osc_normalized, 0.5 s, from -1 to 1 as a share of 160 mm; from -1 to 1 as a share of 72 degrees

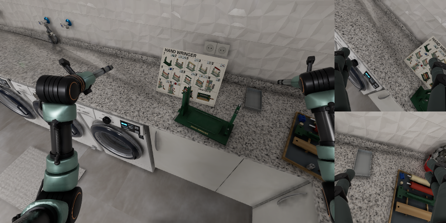R 651 -552 357, 69 -52 -51, -36 -85 37, 121, tips 0 -70 146, 12 68 147, -12 68 147. L 634 287 385, 87 7 -49, 29 -87 40, 126, tips 0 75 145, 12 -74 147, -12 -74 147. Base. Head 0 49. Camera 133 0 757, 66 0 -75, 0 -100 0

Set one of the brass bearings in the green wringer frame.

[-0.273, -0.318, -0.648, -0.171, 0.408, 0.247, -0.36, 0.000, 0.053, 0.000, 0.000, -0.099, -0.001, 0.000, -0.099, -0.001, 0.000, -0.002, 0.001, 0.000, 0.000, 0.000, -1.00, 0.000, 0.000, 0.000, 0.000, 0.000, 0.000, 0.000, 0.000, 0.000, 0.000, 0.000, 0.000, 0.000, 0.000]
